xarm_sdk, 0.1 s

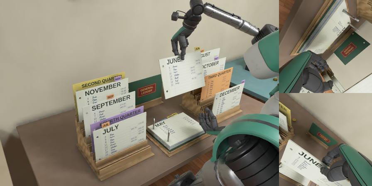R 518 -190 377, -30 6 -95, 93 -20 -31, 0, tips 15 40 124, 23 53 125, 8 53 125, -11 43 56, -22 41 51. L 374 -208 143, 79 -39 47, -48 8 87, 34, tips 15 -22 125, 21 -71 126, 4 -71 125, -13 -72 121, -28 -74 109. Base. Camera -27 659 738, 60 -64 -48, -72 -69 2
right.set_servo_cartesian([517.9, -189.8, 377.1, -162.1, 0.2, 78.1])
right.set_gripper_position(0)
right.move_thumb(15.2, 39.8, 123.8)
right.move_index(22.6, 53.0, 124.6)
right.move_middle(7.9, 52.6, 124.5)
right.move_ring(-10.5, 43.2, 55.6)
right.move_little(-21.9, 41.5, 50.6)
left.set_servo_cartesian([373.7, -208.4, 143.0, 61.8, -7.0, 67.2])
left.set_gripper_position(302)
left.move_thumb(14.6, -21.9, 124.8)
left.move_index(21.1, -70.9, 125.6)
left.move_middle(4.3, -71.3, 125.3)
left.move_ring(-12.8, -71.6, 121.2)
left.move_little(-27.5, -73.6, 109.3)
base.move(0.0, 0.0, 0.0)

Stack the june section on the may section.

right.set_servo_cartesian([510.9, -168.0, 365.7, -153.1, -0.1, 78.1])
right.move_thumb(17.4, 69.2, 109.7)
right.move_index(20.5, 41.2, 119.0)
right.move_middle(4.6, 38.0, 116.4)
right.move_ring(-10.8, 43.5, 55.4)
right.move_little(-21.5, 41.4, 50.6)
left.set_servo_cartesian([381.2, -189.8, 157.9, 52.4, -8.8, 69.1])
left.set_gripper_position(299)
left.move_thumb(14.7, -22.0, 124.8)
left.move_little(-27.4, -73.1, 109.0)
base.move(0.0, 0.2, 0.0)
